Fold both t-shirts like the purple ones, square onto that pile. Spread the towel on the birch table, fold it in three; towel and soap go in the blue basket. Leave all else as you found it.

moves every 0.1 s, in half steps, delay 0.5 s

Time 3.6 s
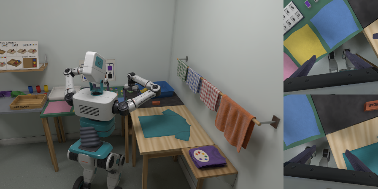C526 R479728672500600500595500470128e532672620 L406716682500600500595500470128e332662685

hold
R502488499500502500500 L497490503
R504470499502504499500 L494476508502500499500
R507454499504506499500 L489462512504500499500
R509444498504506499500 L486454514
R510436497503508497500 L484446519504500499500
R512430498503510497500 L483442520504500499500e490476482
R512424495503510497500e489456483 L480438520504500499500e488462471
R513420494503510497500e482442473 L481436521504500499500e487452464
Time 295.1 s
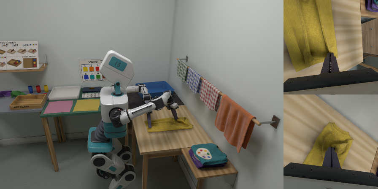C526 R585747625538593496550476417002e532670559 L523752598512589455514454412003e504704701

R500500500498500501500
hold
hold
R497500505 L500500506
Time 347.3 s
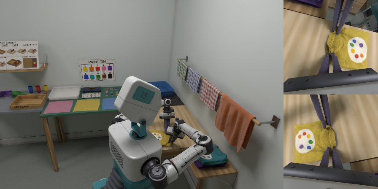C526 R561755555489591540596520483012e588677457 L558755582501591459413481454012e484702596

hold
hold
hold
hold
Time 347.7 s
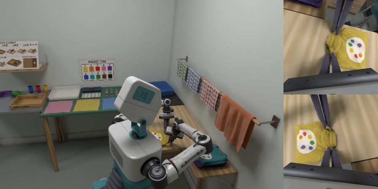C526 R560754555489591540597519482008e588677458 L557755582501591459413481454009e483702597

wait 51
R496494498497502497500 L494492500500498497500e485490505
R493480498498504494500 L494478500502496493500
R493468498498504491500 L494466500503494492500
R496462498498506491500 L496462498503494492500
R497462500498506491500 L494462500503496492500
R494468500499504493500 L494468500502496493500
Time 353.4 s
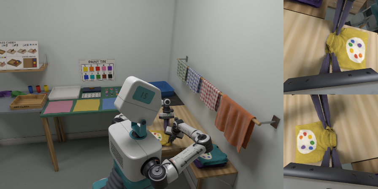C526 R560754555489591540597519482008e587676458 L557755582501591459413481454009e483702597

R497482500500502494500 L497482500
hold
L501500502500500500500
L500502500
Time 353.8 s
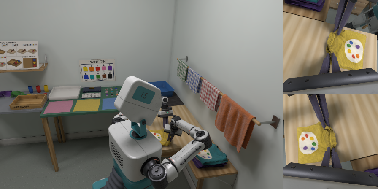C526 R559748555496592539597513479007e585669459 L556748582508592462414487450008e477699598

hold
hold
hold
R494488500 L494488500500498500500
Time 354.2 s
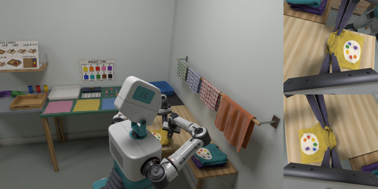C526 R558744555501592539597509477007e583665459 L555744582512592463415490449008e474698599

R490474498502502499500 L490474498500496497500
R487468498503504497500 L487466498499496496500
R487466498502504496500 L485466497499496496500
R487462498502504496500 L485462497499496496500
R485460497503504497500 L486458496499496496500
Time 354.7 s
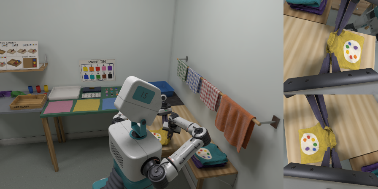C526 R558744555500592539597509477007e583665459 L555744581512592463415490449008e474698599

R486458496505504496500e482466491 L486458496496494495500
R489454496503506495500e486474493 L486456496496494495500e480484501
R492452497502506496500e484470493 L487452498498494494500
R495450497503506497500 L492448497498494494500
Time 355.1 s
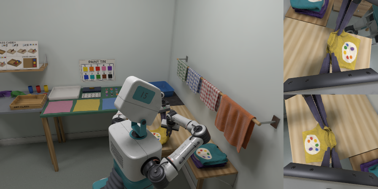C526 R556736554503592540596507475007e581661459 L552736581516592463416492446008e470696599

R495444494505506496500 L495444494498494494500
R498440488506506495500 L499440490498494494500
R501438483505506493500 L500438484496492495500
R502436480505508493500 L500438479495492494500
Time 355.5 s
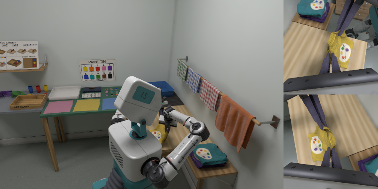C526 R553726553508590542596505471007e578655457 L549727580521590462419494442008e466694600

R502440477506508495500 L502440475496494493500
R505446475506508495500 L504446473496494493500
R508458469505508496500e490472464 L507456471496492493500
R511468467505506496500 L510468468495492494500
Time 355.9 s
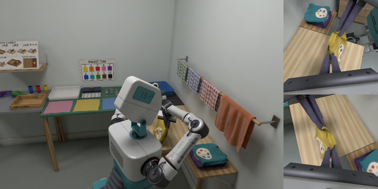C526 R552714551513588545594503467007e575648454 L548714579527588462421497438008e464690600

R520476459505506496500 L520474459495496494500e507490499
R531478450505506496500 L531480450496496495500e521484497
R540480442505504496500 L540482442496496495500
R549482437506504498500 L546482437496496495500
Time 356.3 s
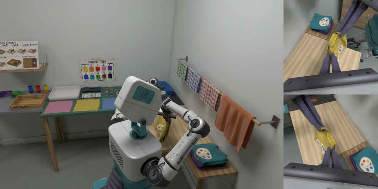C526 R553701546520585548592501461007e572641447 L549701573534586461425499434008e464687599

R556484434506506498500 L554484433495496497500
R558488432503506497500e521512417 L558486432493496495500
R559490434503504497500e518516419 L558490435495498494500
R557492438503504497500e518524422 L556492439496498495500
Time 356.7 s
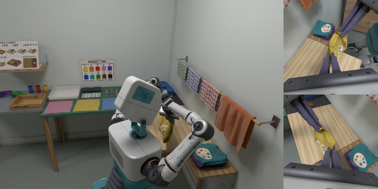C526 R558696536524583551591500457007e573637436 L554696563539583460428500431008e467685599

R554496443503504497500e514526430 L554494446496496495500
R548498451503504497500 L549496453496496495500
R546498458503506497500 L544498460496496495500
R544500462503506497500 L541500462496498495500
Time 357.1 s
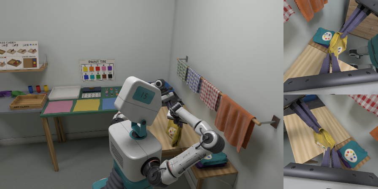C526 R570692522527580553589500454007e579640418 L566693548542580457429499429008e478682597

R542502467503504497500 L542500467496498495500
R541502468503504497500 L541500468496498495500e530492485
R538502470503504497500 L538502473497496497500
R536500475 L535502476497498497500
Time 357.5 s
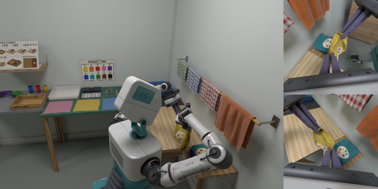C526 R582691510530578555588500452007e582645402 L577691537545578456431500428008e488680594

R534502479502502499500 L534500479499498496500
R533504480503504497500e496516474 L534504481499498496500
R528504481e495512475 L530504483497498497500
R524502485502502499500 L522504486
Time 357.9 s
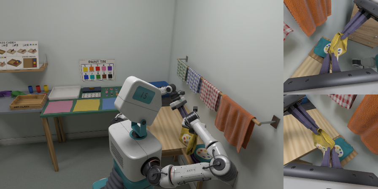C526 R591692502533575557586500449007e583652392 L586692529548576455432499427008e496679591

R515500493 L513502491499498498500
L506500498
R500500500
hold
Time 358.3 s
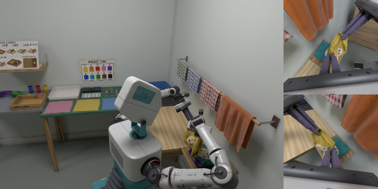C526 R598693497535574557585500448007e583656386 L593692524550574455433500426008e502679588

hold
hold
hold
hold
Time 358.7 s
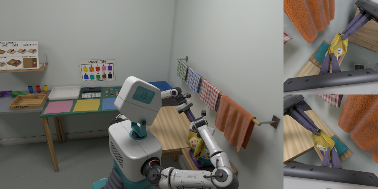C526 R601693496536574558585500447007e583658383 L596693523551573454433500425008e504679586

R511506501502502499500 L510506502
R524514503504502499500 L521514503499500498500
R529522504504502499500 L529522504
R531524505503502497500 L532526504499500498500
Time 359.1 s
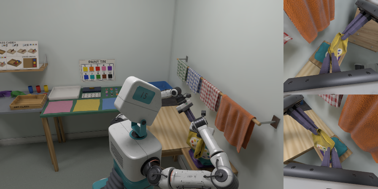C526 R601693496536574557585500447007e583658384 L596693523551573454433500425008e504679586

R531530505505502496500 L534530506497500497500
R534534506507500496500 L532534507498498494500
R534538506509500495500 L534540506498498494500
R535540507508500494500 L535542507496500495500e510522497
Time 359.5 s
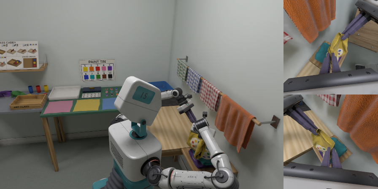C526 R604695496537572558585500447007e584659383 L599695523551573454433500425008e505680586

R538542507508500494500 L538542507
R538542507509502495500 L538542507496500495500
R539544506509502495500 L541544508496498495500
R539544506508500494500 L540544510496498495500
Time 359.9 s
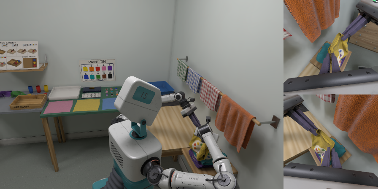C526 R611702497539569561584500446007e586664382 L606702524553570453434500425008e508685585

R539544506507500496500e505520496 L541544508498500494500
R539542506507500496500 L541542508498500494500
R539540506508500494500 L538542507496498495500
R539540506506500495500 L538540507
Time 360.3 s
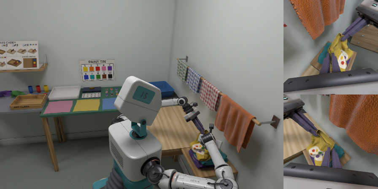C526 R620711499542563565584500446007e587670380 L615711526555568451433500426008e511690583

R536536506506500498500 L536536506497500497500
R534534506506500498500 L535534507497500497500
R531532505505502496500 L532532507497498497500
R529530507 L529530507
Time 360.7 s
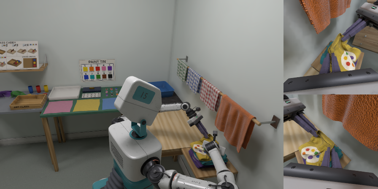C526 R628721501544558568584500446007e589675380 L624721528557564449433500426008e514697580

R525524505502500499500 L525526505
R521520503 L522522505
R514512501 L513512502
hold
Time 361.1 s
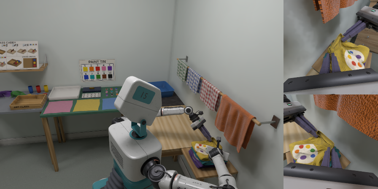C526 R636729502545554571584500446007e591681381 L631729529558562447433499426008e519702576

hold
hold
hold
hold
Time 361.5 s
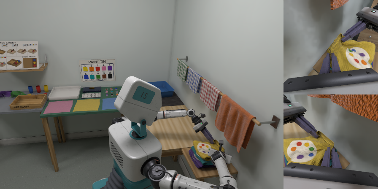C526 R641734503546553571584500446007e592683383 L637735530559562447433499425008e523704571

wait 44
R503502497500500500509 L504502502500500500508
R506504498500500500517 L505504503500500500516
R510504497 L507504505
R510504497 L509502508
R512500495 L511500509
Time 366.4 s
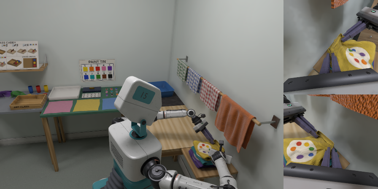C526 R642734503546553571584500446007e592684383 L637735530559562448434500425008e523705570

R516498494 L513498510
R520496493 L516498513
R520498493 L517498514
R520498493 L517498514
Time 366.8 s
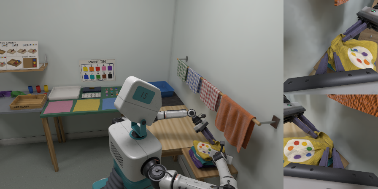C526 R643735502546553571584500446024e592684383 L638735531559562448434500425024e524705569

R520498493 L519496513
R520496493e498486501 L517496514
R516496491 L513496512
R512492480503502497500 L503486516500500497500
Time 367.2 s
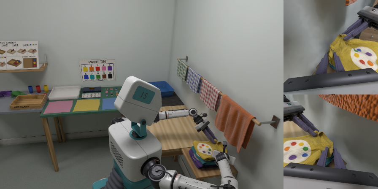C526 R647735501546553571584500446024e592683383 L641735533559562447433499425024e526703566

R506492466506504495500 L491478518499500496500
R498492460507502496500 L483476523497500497500
R491494458506502498503 L478476524496500498503
R478494456 L468478524500500500500e468498548
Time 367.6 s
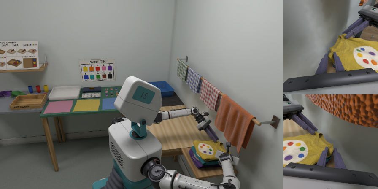C526 R651734499546553571584500446024e592681384 L645734536559561447433499425024e531700560

R464498455500502500506 L457480524501500502505
R451496458497502500500 L446482520501500502500
R440496464495502504500 L441484514503500503508
R440492475491502508500 L441482505504500505500
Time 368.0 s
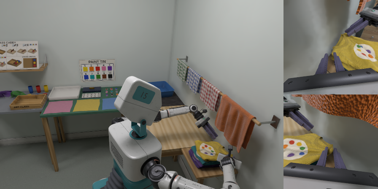C526 R652732492548549573583500445024e589683377 L643730541560559446433500425024e529699562

R442490484487500509505 L445480497504500507500
R443482491483500511500 L448478494506500510500
R445474494483502511500 L448476492509500511505
R446468499483500511500 L450478487509498511500
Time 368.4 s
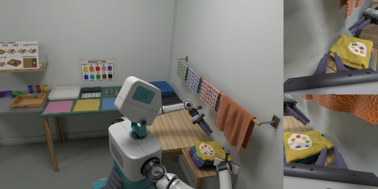C526 R643732482550549572582499443030e582687367 L633725545560561448434500425032e520700574

R449466502483500511504e510464518 L454478486508498512500e480466517
R454462508486500512500 L457478484508500512500
R458462509488500510500 L462476483508500509503
R464466513488500508500 L467482483506500508500
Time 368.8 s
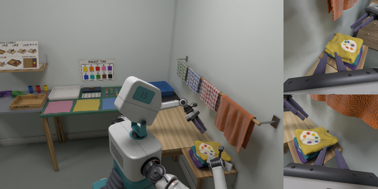C526 R630728479547559566582500442035e577687362 L620720545557566451435500424037e511698583

R470470515490502506500 L474484485504500507500
R482482510 L484492490
hold
L500500500500500500500
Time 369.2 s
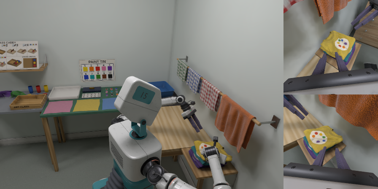C526 R619720480542570559581500442039e579680365 L610716542552573457436500423040e506691586

hold
R500500503500500500506
R499500514500506503500 L492498506
R498502525497512505513 L486496514
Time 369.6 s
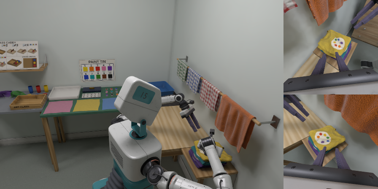C526 R614715482540574554581499441039e582673371 L606713539549577459436500423040e505688587

R497502534495518507500 L480496522499502498500
R497502537495522507521 L475496526
R497502539494522508500e517450572 L472494526499502498500
R498502541493524511509 L472494526499504498500
R498502541493526511500 L472496529499504498500
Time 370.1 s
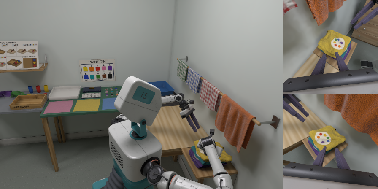C526 R614715483540575553580500440039e583672372 L605713540549577459436500423040e504688588

R497506539493528511509 L475496526499502498500
R496506538492530509500 L478494521499502498500
R497506537492530509510 L483496517
R497506534493530511500 L491498511
